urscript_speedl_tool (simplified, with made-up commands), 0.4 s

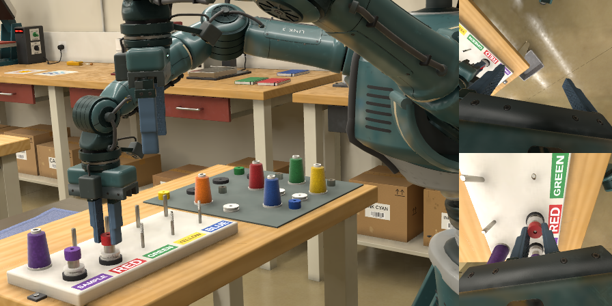R -227 412 1230, 0 100 0, 90 0 -44, 23. L -111 199 1013, 0 100 0, 0 0 -100, 110. Base. Camera 479, -1 22 98, 100 5 0

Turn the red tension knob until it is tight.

right: speedl(in_tool([-0.002, 0.001, 0.000, 0.01, -0.01, -1.29]), a=5)
right: rq_move(177)
left: speedl(in_tool([0.000, 0.000, 0.000, 0.00, 0.00, 0.00]), a=5)
left: rq_move(0)
set_base([0.000, 0.000, 0.000])
